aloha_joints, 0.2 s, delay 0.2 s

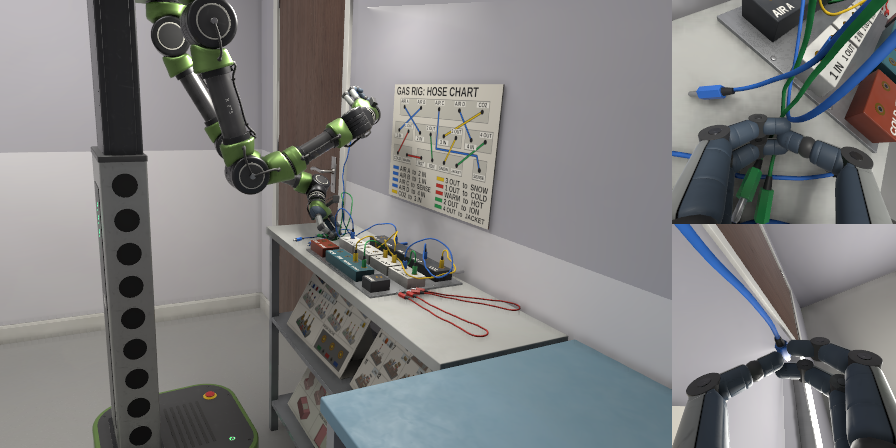R joints 3 9 111 73 -45 -112, 604 -58 1342, 20 84 50, -94 2 34, 0, tips 0 -9 129, 12 11 131, -12 -2 129. L joints -12 22 48 64 -96 20, 535 -63 863, 16 -69 -71, -85 -46 26, 0, tips 0 2 127, 12 -2 129, -12 -2 128. Torso joints 744. Base. Camera -272 -1547 1334, 47 85 -24, 88 -47 3
[-0.201, 0.391, 0.836, 1.113, -1.680, 0.357, 0.00, 0.000, 0.002, 0.127, 0.012, -0.002, 0.129, -0.012, -0.002, 0.128, 0.056, 0.149, 1.932, 1.270, -0.778, -1.946, 0.00, 0.000, -0.009, 0.129, 0.012, 0.011, 0.131, -0.012, -0.002, 0.129, 0.744, 0.000, 0.000, 0.000]

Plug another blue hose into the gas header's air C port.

[-0.201, 0.395, 0.816, 1.117, -1.677, 0.347, 0.00, 0.000, -0.005, 0.122, 0.012, 0.004, 0.125, -0.012, 0.003, 0.126, 0.052, 0.234, 2.043, 1.095, -0.849, -1.695, 0.00, 0.000, -0.004, 0.126, 0.012, 0.005, 0.128, -0.012, -0.003, 0.128, 0.744, 0.000, 0.000, 0.000]
